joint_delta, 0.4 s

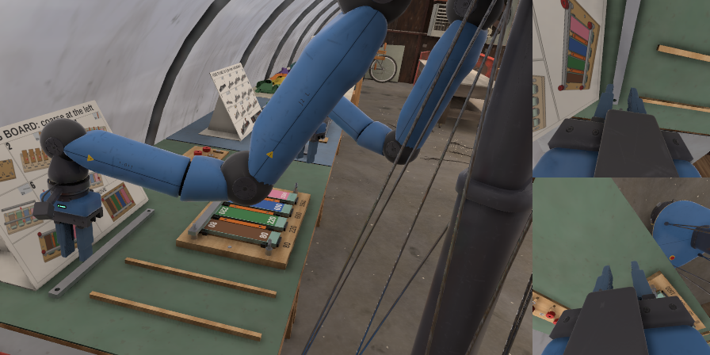R joints 0 9 105 0 -113 92, 481 -215 94, 2 0 -100, -100 3 -2, 36. L joints 43 21 82 0 -104 -102, 437 542 65, 0 -1 -100, -87 -50 0, 28. Torso joints 709. Base. Camera -268 808 530, 61 -69 -38, -72 -69 9

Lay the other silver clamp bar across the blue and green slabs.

R499500500499500500500 L508507461497535491500 B500500500
